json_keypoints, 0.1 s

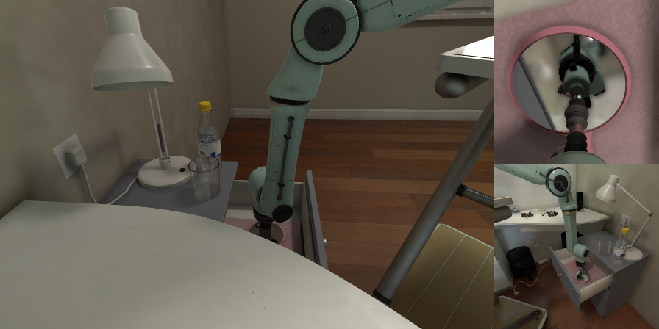R 529 -472 453, 0 0 -100, -70 71 0, 0. Camera 912 -57 1064, -52 -67 -53, -78 63 -3
{"arm": {"points": [528.5, -471.2, 573.2, 535.6, -478.8, 453.3, 521.6, -464.5, 453.2]}}

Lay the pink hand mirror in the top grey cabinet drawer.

{"arm": {"points": [528.2, -470.5, 573.4, 549.1, -492.3, 453.5, 507.2, -449.4, 453.4]}}
